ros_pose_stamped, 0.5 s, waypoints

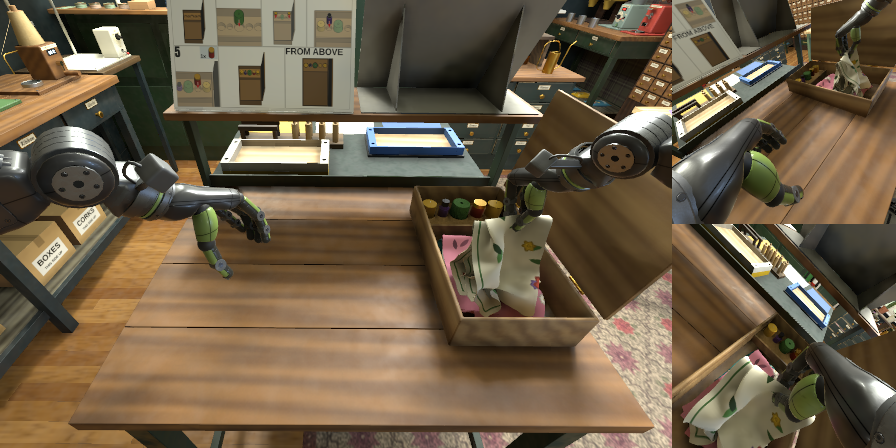R 556 -322 175, -2 0 -100, 98 17 -2, 0, tips 15 31 123, 21 46 124, 8 46 125, -13 47 122, -28 49 109. L 438 146 206, -16 -33 -93, -88 47 -1, 66, tips 15 -6 125, 21 -87 125, 4 -87 126, -12 -88 121, -27 -90 109. Base. Head 0 40. Camera 107 11 541, 76 -1 -65, 0 -100 1
right_pose: {position: {x: 0.5562, y: -0.3217, z: 0.1755}, orientation: {x: -0.643, y: -0.766, z: 0.006, w: 0.007}}
right_gripper: {position: 0.0002}
right_thumb: {thumb_x: 0.0150, thumb_y: 0.0308, thumb_z: 0.1234}
right_index: {index_x: 0.0212, index_y: 0.0456, index_z: 0.1240}
right_middle: {middle_x: 0.0076, middle_y: 0.0464, middle_z: 0.1251}
right_ring: {ring_x: -0.0130, ring_y: 0.0470, ring_z: 0.1219}
right_little: {little_x: -0.0277, little_y: 0.0486, little_z: 0.1093}
left_pose: {position: {x: 0.4377, y: 0.1456, z: 0.2061}, orientation: {x: 0.505, y: -0.842, z: 0.103, w: 0.158}}
left_gripper: {position: 0.0658}
left_thumb: {thumb_x: 0.0152, thumb_y: -0.0064, thumb_z: 0.1246}
left_index: {index_x: 0.0207, index_y: -0.0873, index_z: 0.1254}
left_middle: {middle_x: 0.0042, middle_y: -0.0870, middle_z: 0.1255}
left_ring: {ring_x: -0.0124, ring_y: -0.0875, ring_z: 0.1214}
left_little: {little_x: -0.0274, little_y: -0.0900, little_z: 0.1089}
base: {forward: 0.0000, left: 0.0000, turn_left: 0.000}
head: {pan: -0.001, tilt: 0.699}

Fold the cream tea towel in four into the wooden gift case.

right_pose: {position: {x: 0.5962, y: -0.3218, z: 0.1355}, orientation: {x: -0.641, y: -0.768, z: -0.002, w: 0.000}}
right_gripper: {position: 0.0000}
right_thumb: {thumb_x: 0.0183, thumb_y: 0.0575, thumb_z: 0.1133}
right_index: {index_x: 0.0190, index_y: 0.0318, index_z: 0.1165}
right_middle: {middle_x: 0.0052, middle_y: 0.0384, middle_z: 0.1206}
right_ring: {ring_x: -0.0130, ring_y: 0.0468, ring_z: 0.1217}
right_little: {little_x: -0.0276, little_y: 0.0485, little_z: 0.1093}
left_pose: {position: {x: 0.4378, y: 0.1451, z: 0.2059}, orientation: {x: 0.506, y: -0.842, z: 0.101, w: 0.157}}
left_gripper: {position: 0.0661}
left_thumb: {thumb_x: 0.0154, thumb_y: -0.0061, thumb_z: 0.1245}
left_index: {index_x: 0.0206, index_y: -0.0875, index_z: 0.1257}
left_middle: {middle_x: 0.0043, middle_y: -0.0873, middle_z: 0.1258}
left_ring: {ring_x: -0.0123, ring_y: -0.0875, ring_z: 0.1212}
left_little: {little_x: -0.0274, little_y: -0.0892, little_z: 0.1093}
base: {forward: 0.0000, left: -0.0004, turn_left: 0.000}
